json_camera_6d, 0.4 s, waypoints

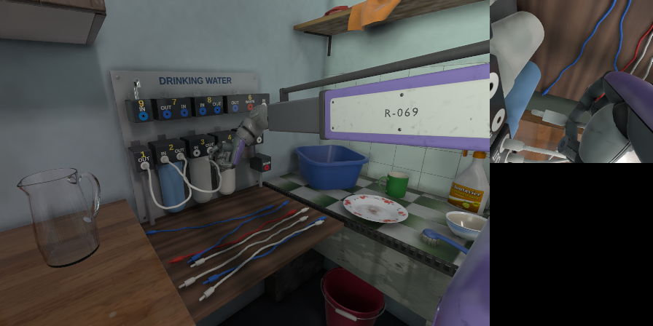R -123 -6 756, -97 19 -15, 16 97 19, 0, tips 18 40 104, 19 55 104, 7 33 70, -8 29 64, -17 31 57. Base. Camera 462, -3 -95 -31
{"arm": {"position": [-0.123, -0.006, 0.756], "rotation": [-0.184, -0.160, 0.970, 0.163, 0.968, 0.191], "gripper": 0.000, "thumb": [0.018, 0.040, 0.104], "index": [0.019, 0.055, 0.104], "middle": [0.007, 0.033, 0.070], "ring": [-0.008, 0.029, 0.064], "little": [-0.017, 0.031, 0.057]}, "base": [0.000, 0.000, 0.000]}

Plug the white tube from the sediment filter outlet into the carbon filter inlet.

{"arm": {"position": [-0.142, -0.020, 0.761], "rotation": [-0.208, -0.198, 0.958, 0.095, 0.971, 0.222], "gripper": 0.000, "thumb": [0.020, 0.058, 0.091], "index": [0.023, 0.038, 0.089], "middle": [0.007, 0.032, 0.069], "ring": [-0.008, 0.029, 0.061], "little": [-0.017, 0.031, 0.056]}, "base": [0.000, 0.000, 0.000]}
